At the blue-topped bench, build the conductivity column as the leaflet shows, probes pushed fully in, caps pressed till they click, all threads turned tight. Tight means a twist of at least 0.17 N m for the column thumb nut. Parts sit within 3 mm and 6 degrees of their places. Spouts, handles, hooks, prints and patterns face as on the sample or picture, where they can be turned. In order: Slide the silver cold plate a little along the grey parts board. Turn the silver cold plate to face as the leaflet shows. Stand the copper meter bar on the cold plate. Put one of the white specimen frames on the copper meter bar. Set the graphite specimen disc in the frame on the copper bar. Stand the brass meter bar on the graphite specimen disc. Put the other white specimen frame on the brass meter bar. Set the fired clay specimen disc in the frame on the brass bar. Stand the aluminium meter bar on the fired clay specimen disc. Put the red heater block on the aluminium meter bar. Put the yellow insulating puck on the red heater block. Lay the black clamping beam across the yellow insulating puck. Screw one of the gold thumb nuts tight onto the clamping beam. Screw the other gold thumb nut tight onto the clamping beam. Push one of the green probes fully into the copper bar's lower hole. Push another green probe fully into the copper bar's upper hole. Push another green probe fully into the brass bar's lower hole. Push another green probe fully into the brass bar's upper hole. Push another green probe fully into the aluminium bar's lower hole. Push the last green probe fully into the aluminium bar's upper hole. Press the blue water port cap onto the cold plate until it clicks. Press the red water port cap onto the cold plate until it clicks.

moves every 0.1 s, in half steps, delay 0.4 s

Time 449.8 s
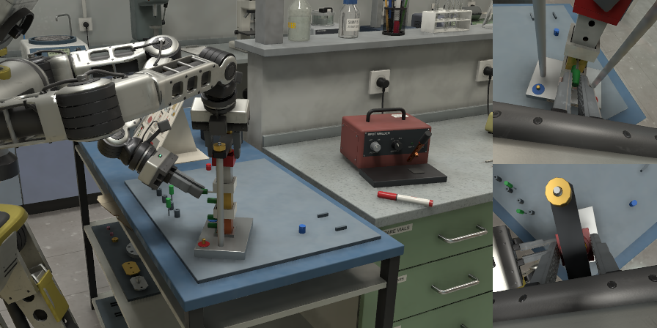C520 R489599532505592538599500488044e443554454 L477622533585551490490498401010e449559598

L516500498
L512500498
L508500499
R500514500
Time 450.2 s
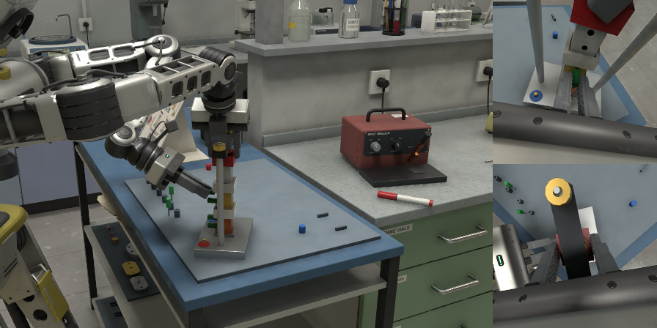C520 R489599532505592538599500488044e443554454 L481622532585551490490497401010e449559599

hold
hold
L504500500499500498512
hold
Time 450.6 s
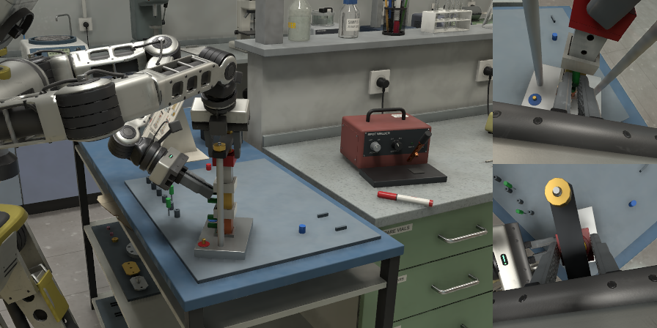C520 R489599532505592538599500488044e443554454 L482622532585551490490497401010e449559599

hold
hold
hold
L496502500e501492497
L487502500
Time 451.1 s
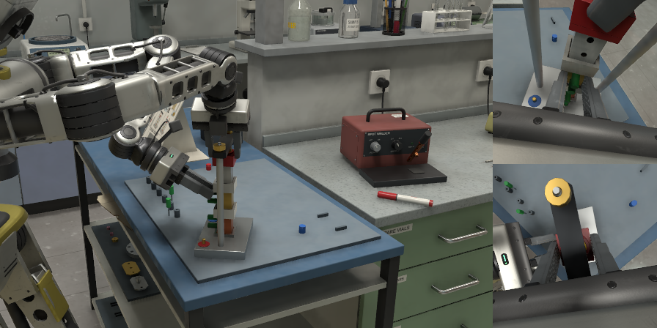C520 R489599532504592538599500488044e443554454 L483621532586551490490497401022e449559599

L475500503501500502500
L465502504501500504500
L460504506502498510500
L460506508502494516500
L470508511503492525500e496490508
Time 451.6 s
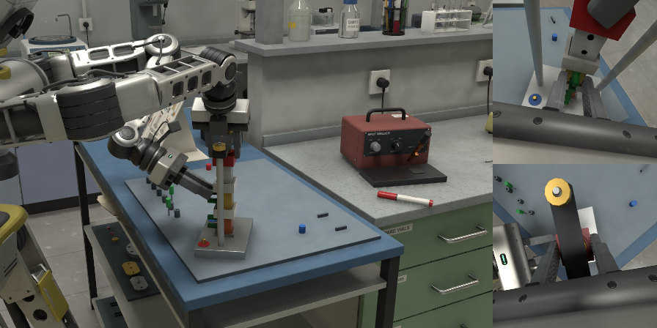C520 R489599532504592538599500488044e443554454 L481621532586550490490497401022e449558599

L480510514503492531500e492484514
L483512517503492535500e489484523
L484512521503492537500e488486530
L487510522501494536500e485488533
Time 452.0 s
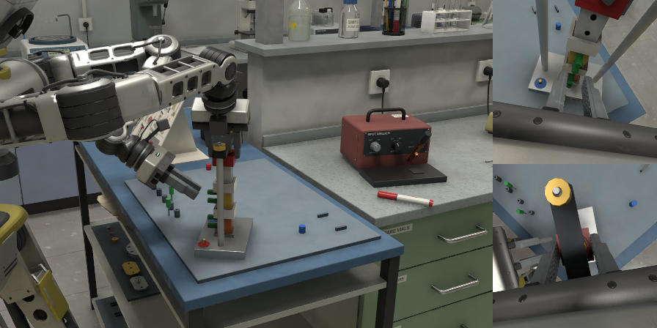C520 R489599532505592538599500488044e443554454 L473622533582556492492498400022e449558599

L488510524501494536500
L487510528501496538500
L488510530501496538500
L486508531501496536500
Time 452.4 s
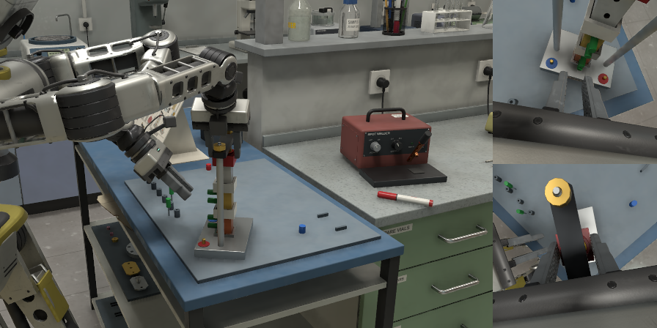C520 R489599532505592538599500488044e443555454 L469624537566575498498498400022e447555603

L486508531501496536505
L486508531499496537500
L486508531499496537500
L486508531499496537500
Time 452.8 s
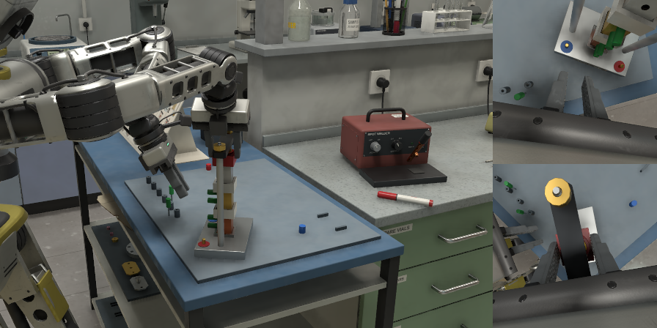C520 R489599532505592538599500488044e443555454 L465626543543590500502499400022e443554611

L486506531501496538500
L486506531499496537500e492502512
L487506528499494537500e493504511
L489504528499494537500e495512510
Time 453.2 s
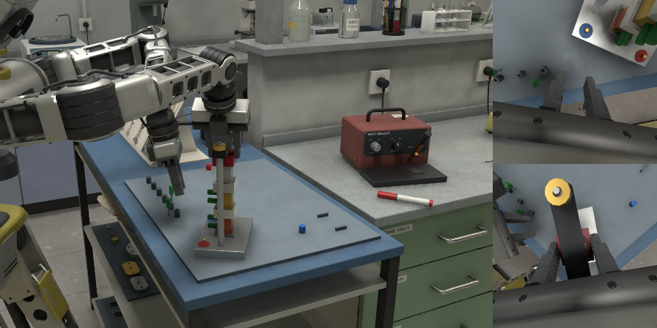C520 R489599532505592538599500488044e443555454 L462627549518598500505499400027e440555618

L489504528497494537500
L490504525496492536500
L492504524497490533500
L493504522497490531500
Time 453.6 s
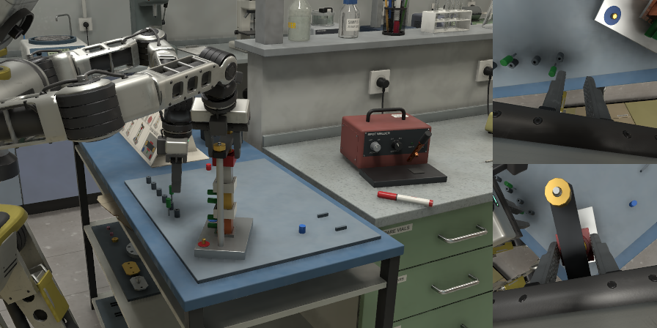C520 R489599532505592538599500488044e443555454 L459629556490600499509500400027e438557621

L496504518497490527500
L499504513499492520500
L500504506498496511500
L501502502
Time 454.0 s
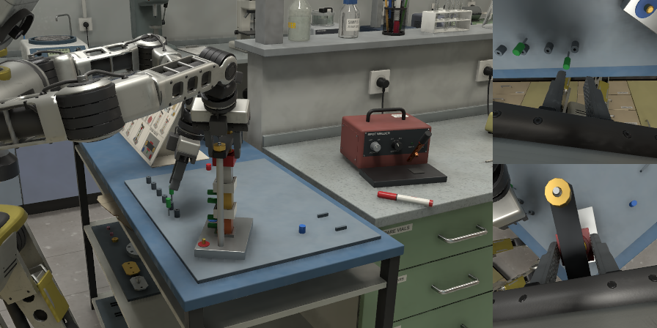C520 R489599532505592538599500488044e443555454 L456629561465593495515500401027e438561622

hold
hold
L498510501
L496520500
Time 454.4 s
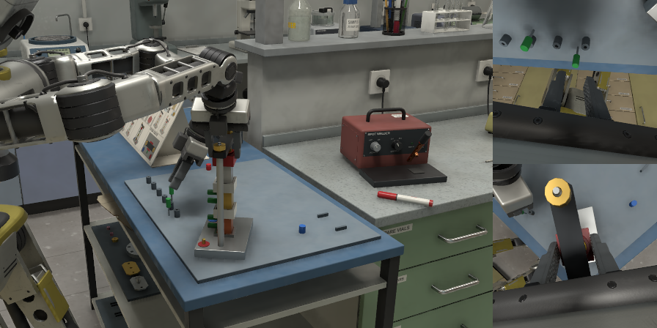C520 R489599532505592538599500488044e443555454 L456630564451587490520500402027e438564622

L489532500
L487540499501502502500
L489538498
L491532499500500500500
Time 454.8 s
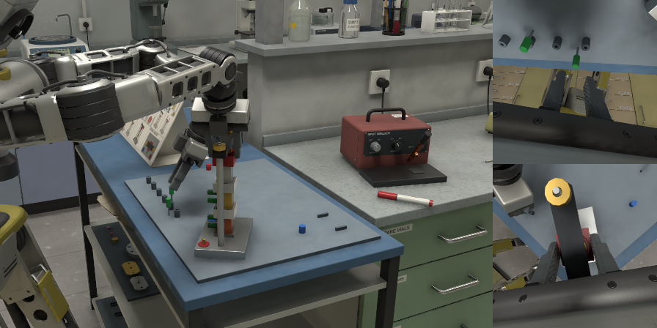C520 R489599532505592538599500488044e443555454 L455631564451587490520500402027e438564623

L495522498
L497512499
hold
L500502500
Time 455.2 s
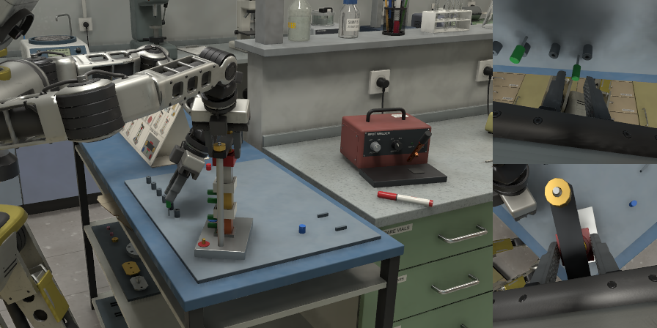C520 R489599532505592538599500488044e443555454 L453638564451586491519501402027e438567622

L500502500500500500480
hold
hold
hold
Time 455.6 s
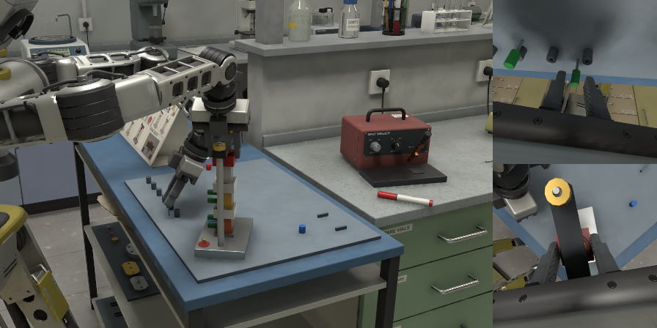C520 R489599532505592538599500488044e443555454 L452641563451587491520501402027e438569622

hold
L502500499500500500496
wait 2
L501494502
L501488502
L502478499
L502470499501500497500
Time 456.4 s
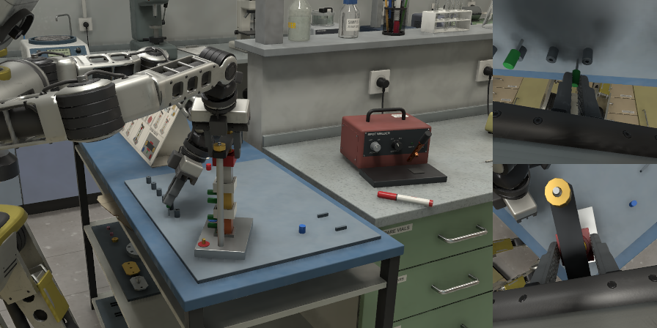C520 R489599532505592538599500488044e443555454 L452641563451587491520501402010e438569622

L504464499503500490500
L505466496502502482500
L507472491504502475500
L508480488505504468500
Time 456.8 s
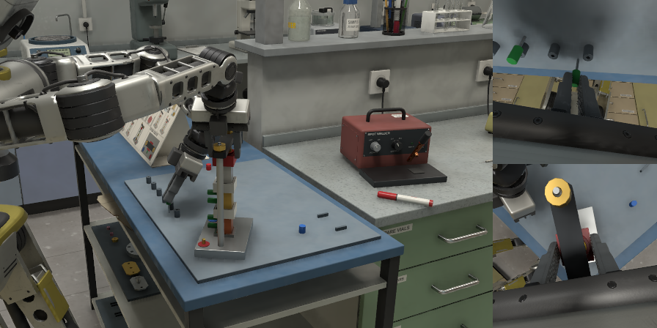C520 R489599532505592538599500488044e443555454 L452638563451587491520500402010e438568623

L511484485506504466500e494466502
L515484482506504464500e497470499
L516484479504506464500e500478496
L518486478504506464500e503480490
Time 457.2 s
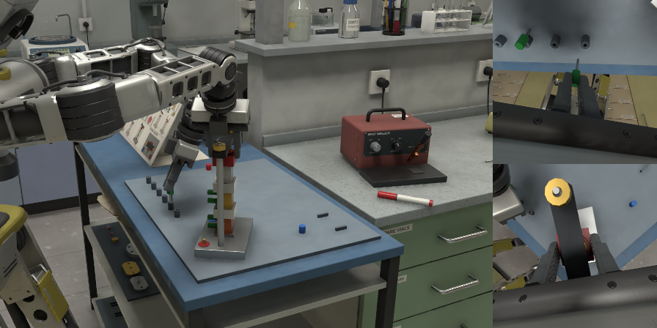C520 R489599532505592538599500488044e443555454 L453631563462592493519500402010e436563625

L519488476504504464500
L521488475504504464500
L522486473504506464500
L522486473504506464500
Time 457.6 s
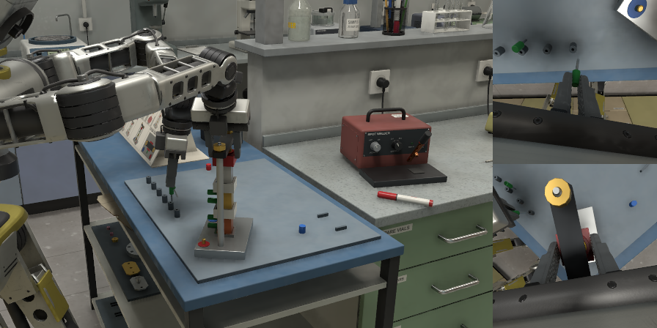C520 R489599532505592538599500488044e443554454 L455627559488599498515500401010e435557625

L521486471503506463500
L521486471503506463500
L521486471502506465500
L521484471502506465500e517486466
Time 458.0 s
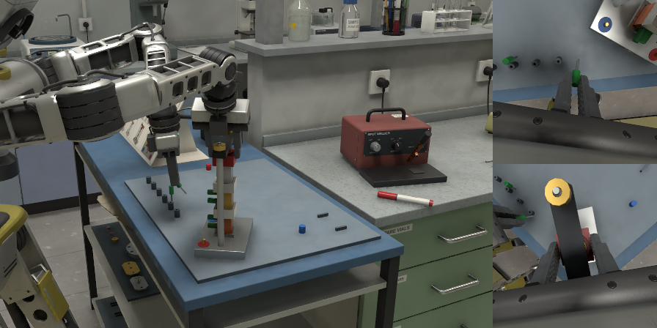C520 R489599532505592538599500488044e443555454 L459624553515599501511500401010e437553621

L519484471501506463500e516486464
L519482471501508463500
L519482471499508464500
L517482472499508464500
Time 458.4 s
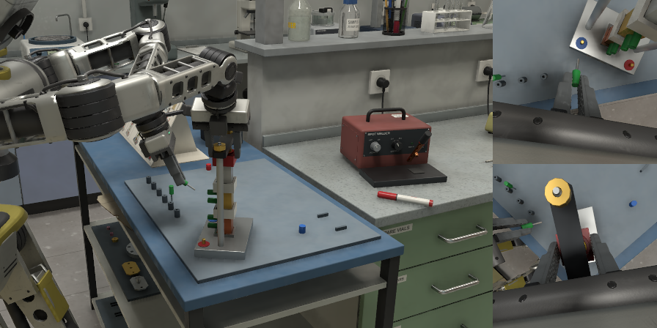C520 R489599532505592538599500488044e443555454 L464621547541591502507499400010e440550615

L514482474497510465500
L514482475498512467500
L511484477498512471500e510500475
L508486480497510474500e508500471
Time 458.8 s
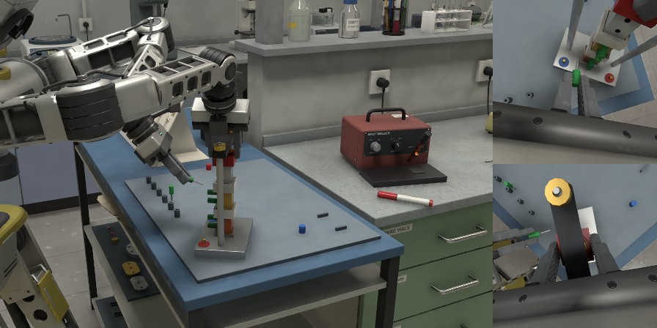C520 R489599532505592538599500488044e443555454 L468617541564577500501499400010e444549607

L506490487499508481500
L504496494500504489500
L503498497
L502500499499500498500
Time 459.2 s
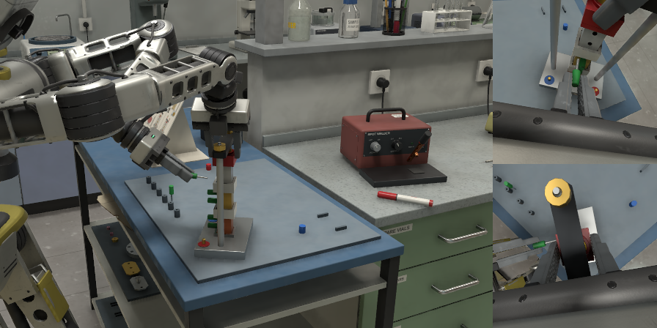C520 R489599532505592538599500488044e443555454 L471613536581559493493499400010e447549601

hold
hold
L506500500
R499512498 L510500498
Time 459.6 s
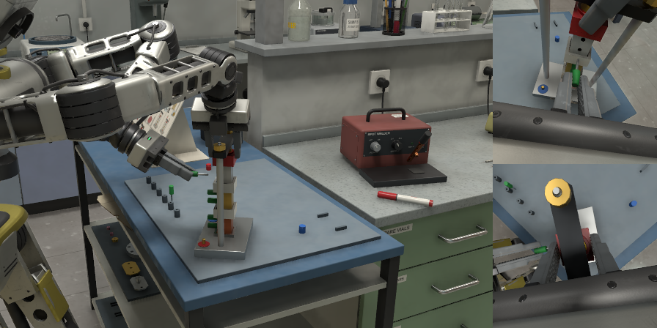C520 R489599532505592538599500488044e443554454 L471612534586550490489499401010e448550598

L516500498499502503500
L521500499
L523500498
L521502499
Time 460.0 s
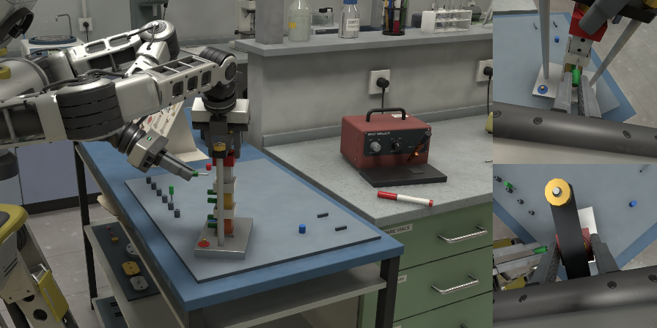C520 R489599532505592538599500488044e443554454 L472612534586550490489499401010e448550598

L521502499
L521500499
L520500497
L523500498
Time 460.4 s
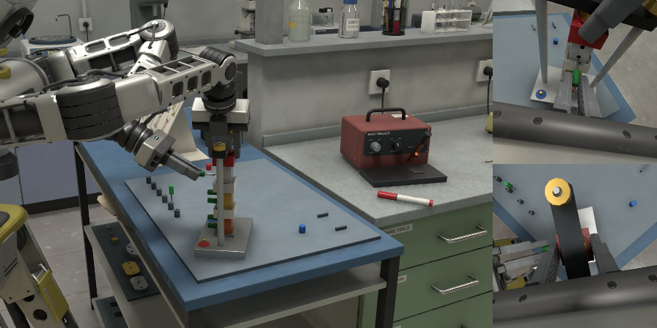C520 R489599532505592538599500488044e443554454 L475612533585551489488498401010e447550600

L521500499
L516500498e499494496
L512500498
L508500499
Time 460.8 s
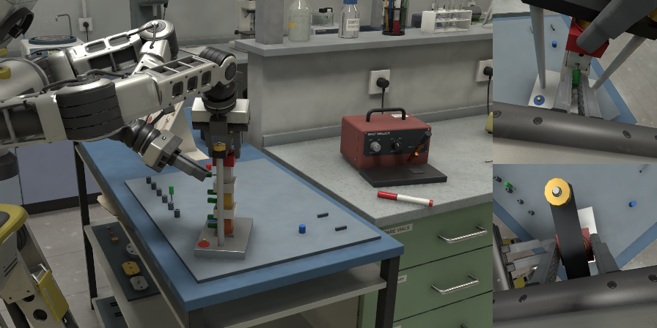C520 R489599532505592538599500488044e443554454 L479612533585551489488498401010e447550601

hold
hold
L504500500499498498512
hold
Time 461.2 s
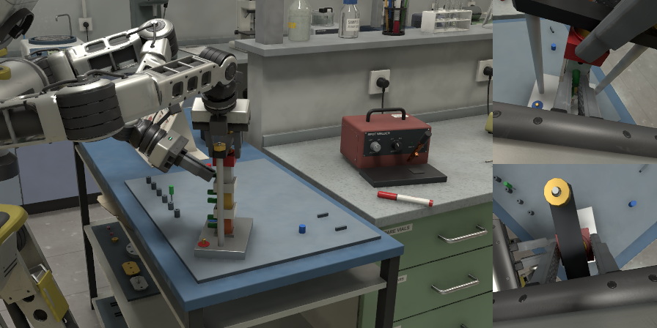C520 R489599532505592538599500488044e443555454 L482612532585551489488498401010e446549601

L504500500500500500500
hold
hold
L496502500
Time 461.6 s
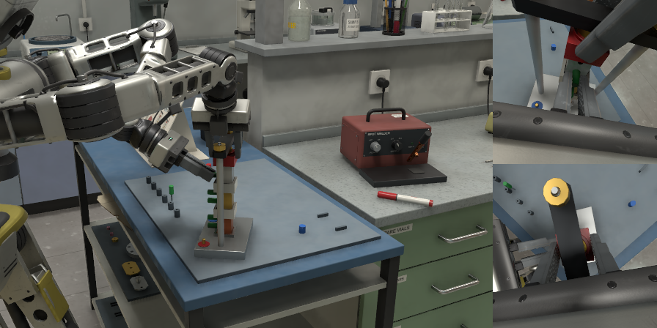C520 R489599532505592538599500488044e443555454 L483611532586550489489498401021e447549601

L488502502
L475502503
L465502504501500502500
L462502506502498510500
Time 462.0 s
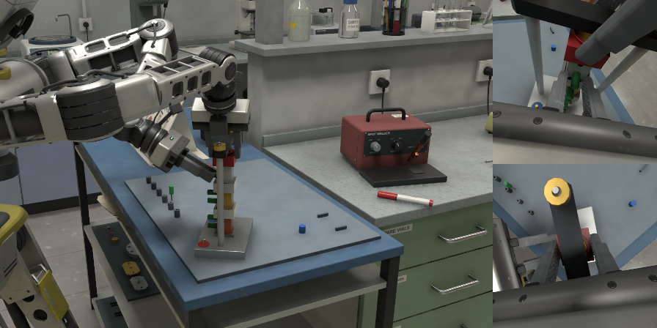C520 R489599532505592538599500488044e443555454 L483612532585551489488498401022e446549601

L464504507502496516500
L473508508503494525500e494484502
L482512509503494531500
L487512511504494535500
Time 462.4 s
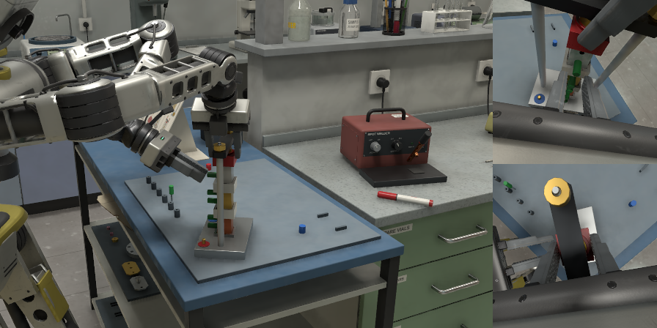C520 R489599532505592538599500488044e443555454 L477612533585552489488498401022e447550601

L489512515503494537500
L488512519503494537500
L489514521503496535500
L488516526503496535500
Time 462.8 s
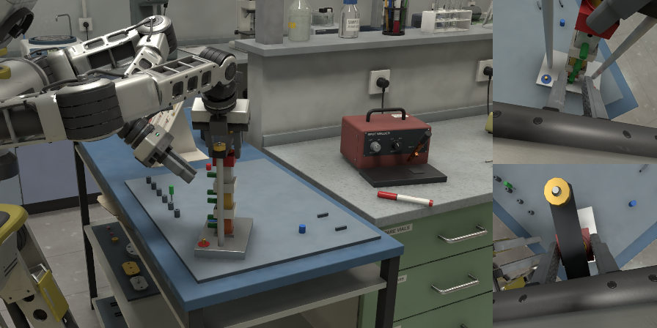C520 R489599532505592538599500488044e443554454 L471614535574567494493498400022e446547602

L490518531501496536500e483500534
L491518538501498538500
L490518542501500538505
L491520544501500536500
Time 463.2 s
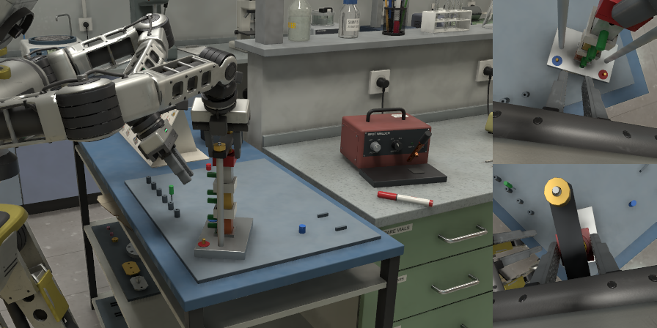C520 R489599532505592538599500488044e443554454 L468616539553585498497499400022e443546608

L490520548503500535500
L490518553503502537500
L489518555503504537500
L490520559503504535500
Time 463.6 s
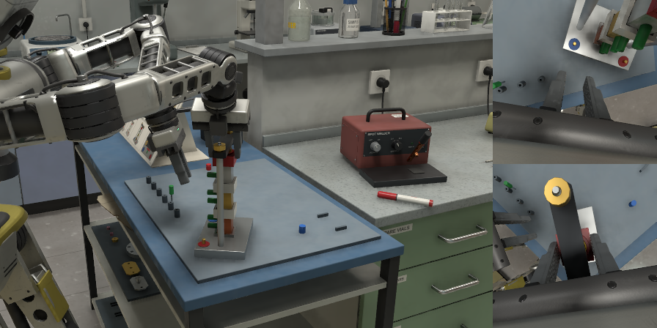C520 R489599532505592538599500488044e443555454 L466620547528596498498499400027e439548615

L488520560503504535500
L486518561503504537500
L484516561503504537500
L483516562503502535500
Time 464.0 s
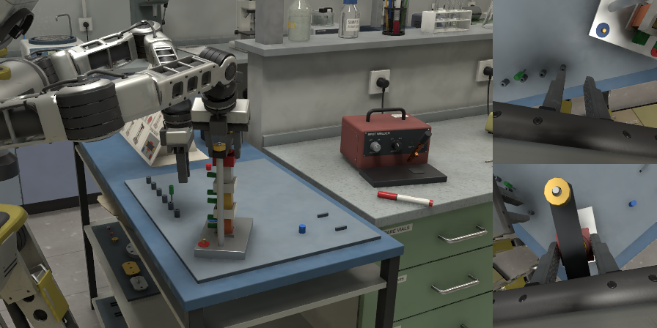C520 R489599532505592538599500488044e443555454 L464624558501600500497500400027e436552622

L479514559504502535500e495510508
L481512552504502533500
L484508542503500526500
L486506531503498520500
